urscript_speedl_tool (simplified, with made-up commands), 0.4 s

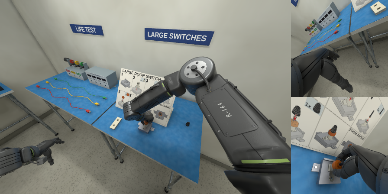R 1 508 356, -1 100 -1, 80 1 60, 23, tips 12 21 104, 20 56 105, 5 58 105, -8 35 47, -18 35 43. L -451 529 191, 0 100 0, 17 0 -99, 81, tips 13 10 103, 18 -89 104, 3 -90 105, -11 -90 102, -24 -88 86. Base. Head -10 40. Camera 565, 0 65 76, 100 1 0

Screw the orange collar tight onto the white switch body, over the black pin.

right: speedl(in_tool([-0.001, -0.002, 0.000, -0.02, 0.01, -0.06]), a=5)
right: rq_move(228)
right: set_thumb([-0.005, -0.025, 0.008])
right: set_index([0.002, 0.015, 0.005])
right: set_middle([0.000, 0.012, 0.003])
right: set_ring([0.000, 0.002, -0.002])
right: set_little([0.000, 0.000, 0.000])
left: speedl(in_tool([0.000, 0.000, 0.000, 0.00, 0.00, 0.00]), a=5)
left: rq_move(0)
left: set_thumb([0.000, 0.000, 0.000])
left: set_index([0.000, 0.000, 0.000])
left: set_middle([0.000, 0.000, 0.000])
left: set_ring([0.000, 0.000, 0.000])
left: set_little([0.000, 0.000, 0.000])
set_base([0.000, 0.000, 0.000])
set_head([0.00, 0.00])
